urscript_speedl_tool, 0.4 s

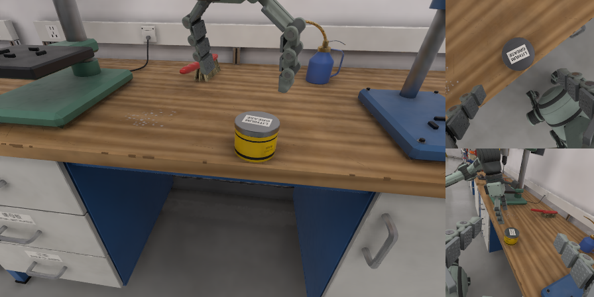R 290 -50 205, -77 21 60, 61 1 79, 116. L 30 106 331, 17 95 26, 82 1 -58, 116. Camera 264, 0 57 82, 100 0 0

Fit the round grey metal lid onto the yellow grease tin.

halt
